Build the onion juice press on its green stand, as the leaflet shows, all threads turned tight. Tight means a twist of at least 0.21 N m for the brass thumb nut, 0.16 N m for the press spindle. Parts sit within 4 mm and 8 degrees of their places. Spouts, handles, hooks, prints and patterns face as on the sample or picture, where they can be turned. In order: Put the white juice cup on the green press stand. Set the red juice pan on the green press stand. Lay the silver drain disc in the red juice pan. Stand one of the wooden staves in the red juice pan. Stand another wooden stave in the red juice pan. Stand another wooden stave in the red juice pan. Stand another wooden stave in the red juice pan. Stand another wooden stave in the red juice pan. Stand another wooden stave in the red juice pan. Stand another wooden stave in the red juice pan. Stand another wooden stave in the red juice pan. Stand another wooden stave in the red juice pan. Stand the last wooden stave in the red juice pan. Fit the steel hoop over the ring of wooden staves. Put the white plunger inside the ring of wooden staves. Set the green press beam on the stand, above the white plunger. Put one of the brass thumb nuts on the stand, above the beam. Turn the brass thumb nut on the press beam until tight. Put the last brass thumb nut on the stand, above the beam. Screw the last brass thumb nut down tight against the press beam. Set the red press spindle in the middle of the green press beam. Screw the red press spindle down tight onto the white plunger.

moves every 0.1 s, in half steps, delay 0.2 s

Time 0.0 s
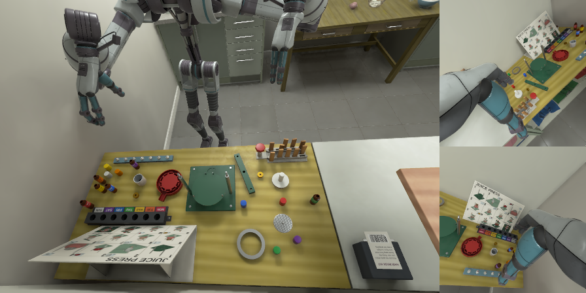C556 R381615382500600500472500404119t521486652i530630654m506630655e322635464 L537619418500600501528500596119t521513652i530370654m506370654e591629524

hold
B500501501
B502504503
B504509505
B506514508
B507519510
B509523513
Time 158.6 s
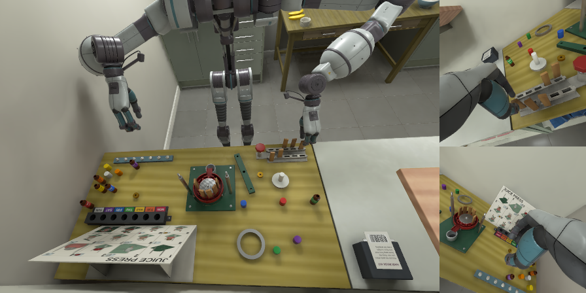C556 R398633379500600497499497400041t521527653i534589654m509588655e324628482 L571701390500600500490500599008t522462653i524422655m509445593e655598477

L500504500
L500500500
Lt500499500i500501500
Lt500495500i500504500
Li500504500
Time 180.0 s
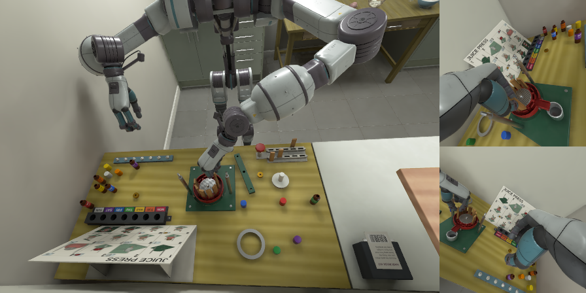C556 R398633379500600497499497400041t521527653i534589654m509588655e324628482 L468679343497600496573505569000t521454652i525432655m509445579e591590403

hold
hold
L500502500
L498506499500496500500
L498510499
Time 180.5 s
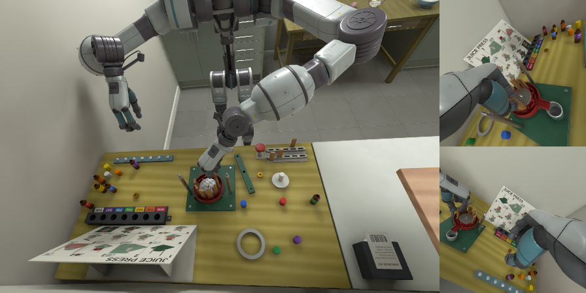C556 R398633379500600497499497400041t521527653i534589654m509588655e324628482 L468680343498600496572504569000t521454652i525432655m509445579e590590403

L498510499
L500510500
L499512502
L500512500
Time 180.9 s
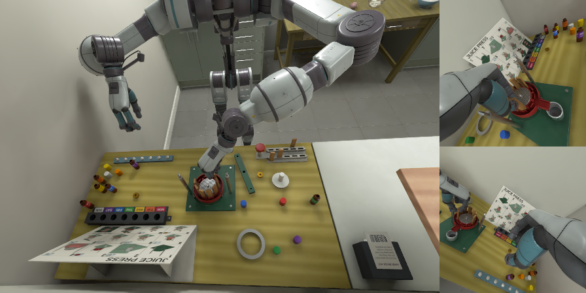C556 R398633379500600497499497400041t521527653i534589654m509588655e324628482 L468682343498600496572504570000t521454652i525432655m509445579e590591403

L500512500e496500499
L500510500
L500510500
hold
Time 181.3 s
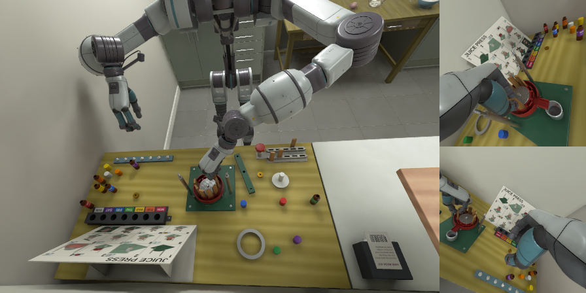C556 R398633379500600497499497400041t521527653i534589654m509588655e324628482 L468684343498600496571504570000t521454652i525432655m509445579e589592403

L500504500
L500496500
L500494500
hold
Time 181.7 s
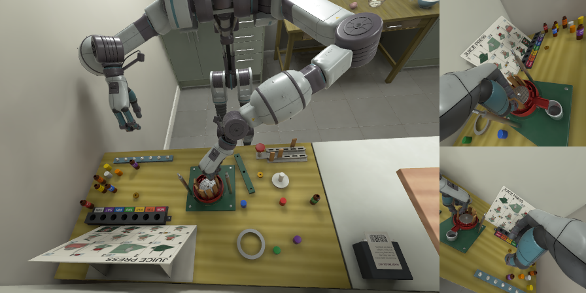C556 R398633379500600497499497400041t521527653i534589654m509588655e324628482 L468685343498600496571504570000t521454652i525432655m509445579e589593403

hold
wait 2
L500494500t501493498i501507498
Lt500499500i500501500
Lt500501500i500499500
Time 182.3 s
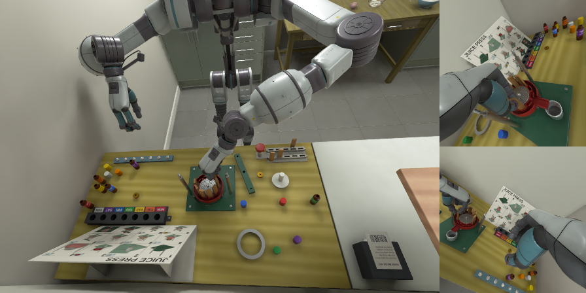C556 R398633379500600497499497400041t521527653i534589654m509588655e324628482 L468683343498600496572504570000t521455652i525432655m509445579e590592403

hold
Lt500501500
Li500499500
Lt501503500i500497500
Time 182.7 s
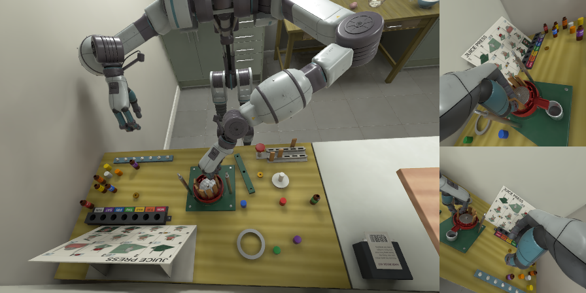C556 R398633379500600497499497400041t521527653i534589654m509588655e324628482 L468683343498600496572504570000t521456653i524430655m509445579e590592403

hold
Lt500502500i499497500m500500502
Li499497500
Lm500501508
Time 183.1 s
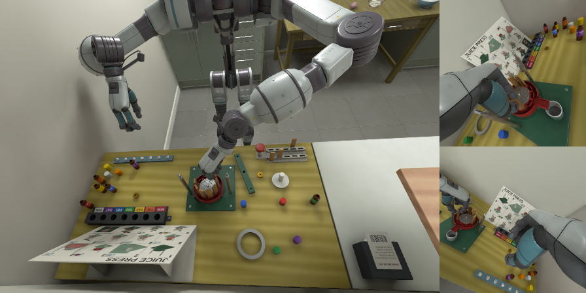C556 R398633379500600497499497400041t521527653i534589654m509588655e324628482 L468683343498600496572504570003t522459653i524427655m509445579e590592403

Li500498500m500501505
Lm500500509
Lm500500507
L500490500t500503501i499497500
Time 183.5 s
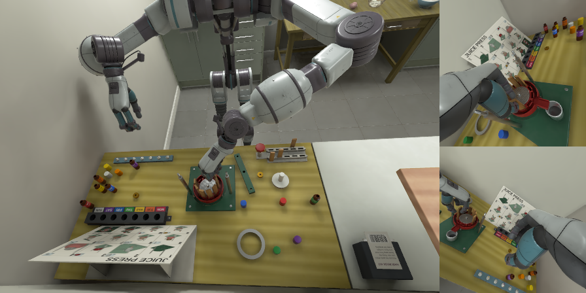C556 R398633379500600497499497400041t521527653i534589654m509588655e324628482 L468683343498600496572504570004t521459653i524425655m509446587e590592403

L500470500
L511460512500496500500m500500501
L537470536500486500500
L563488561502478501500e565496532
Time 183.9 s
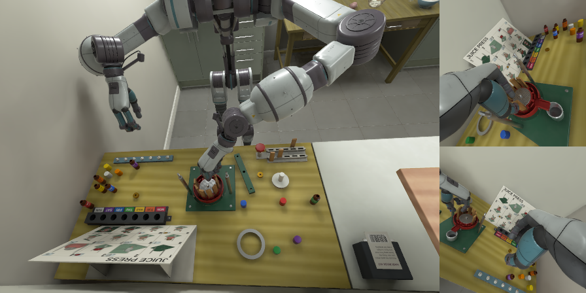C556 R398633379500600497499497400041t521527653i534589654m509588655e324628482 L468678344498600496571504571007t521462653i523422655m509446592e591589404

L580506574502472501500e575508542
L586518581502468499500
L588524581502466499500
L589524577502466499500e574526554
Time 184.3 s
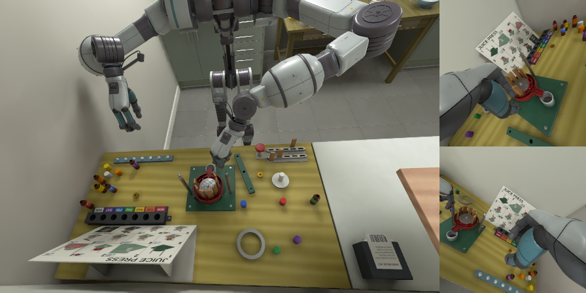C556 R398633380500600497499497400041t521527653i534589654m509588655e324628482 L484678359498600496555504583008t521462654i523422655m509446593e607591412

L596522571502468499500e571520557
L602522564503468497500e571516561
L605524559503466497500e570518567
L610520552502466499500e570514573
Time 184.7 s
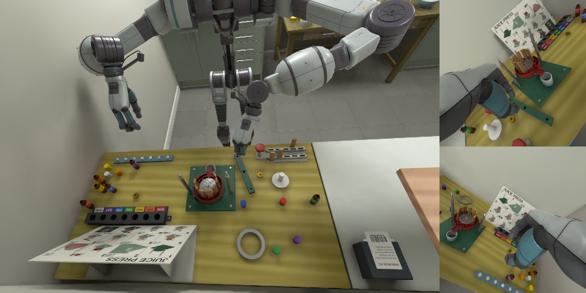C556 R398633379500600497499497400041t521527653i534589654m509588655e324628482 L507684376499600497531503595008t521462654i523422655m509446593e623597425

L613520547502466499500e568512579
L614524543504466499500e565512582
L614518537502466499500e561506589
L614520537502468499500e556504592
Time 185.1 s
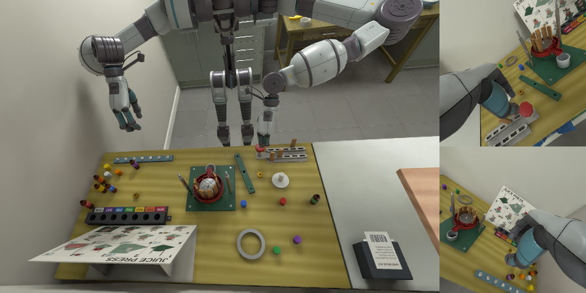C556 R398633379500600497499497400041t521527653i534589654m509588655e324628482 L528687384499600498509502600008t521462654i523422655m509446593e638600443

L609518533502470499500e550502588
L598516528502472499500e541504579
L582510519501476498500e530500566
L563508513501482498500
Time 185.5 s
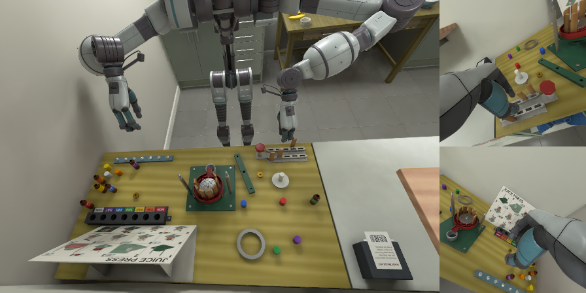C556 R398633380500600497499497400041t521527653i534589654m509588655e324628482 L553691392499600499484501599008t521462654i523422655m509446593e650601462

L545510511502488499500
L527504506502492499500
L512502502
hold
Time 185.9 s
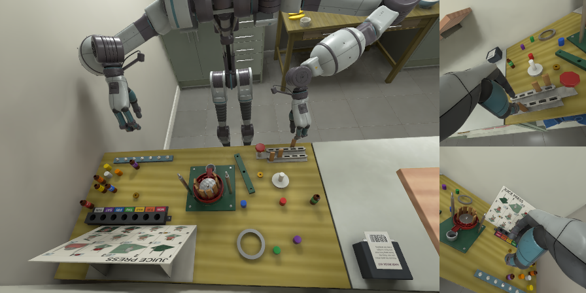C556 R398633379500600497499497400041t521527653i534589654m509588655e324628482 L561692394500600500476500597008t521462654i523422655m509446593e653600471

L500500500
hold
hold
hold
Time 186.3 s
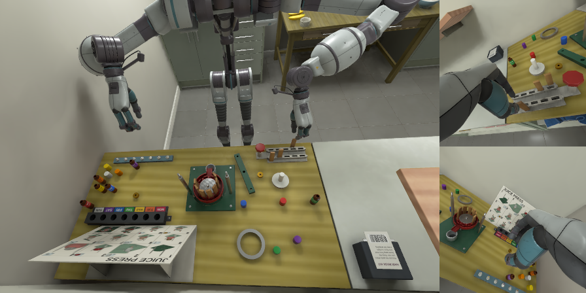C556 R398633379500600497499497400041t521527653i534589654m509588655e324628482 L562692394500600500476500597008t521462654i523422655m509446593e653600471

L499498502
L498496501
hold
hold
L500502500
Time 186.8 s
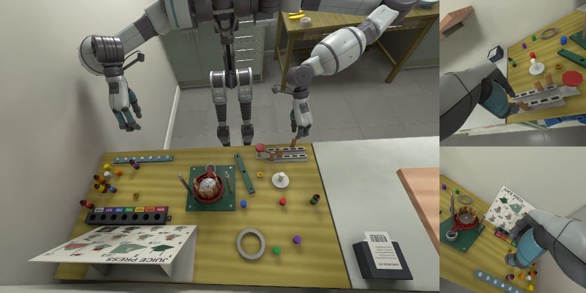C556 R398633379500600497499497400041t521527653i534589654m509588655e324628482 L561691394500600500476500597008t521462654i523422655m509446593e653600471

L501514498
L501528498
L501538498
L501540498
L500536500
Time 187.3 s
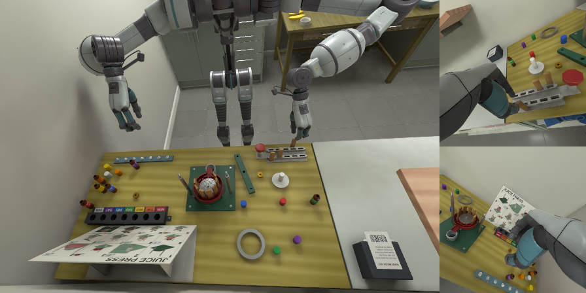C556 R398633380500600497499497400041t521527653i534589654m509588655e324628482 L562695394500600500476500597008t521462654i523422655m509446593e653602470

L500526500
L500514500
hold
hold
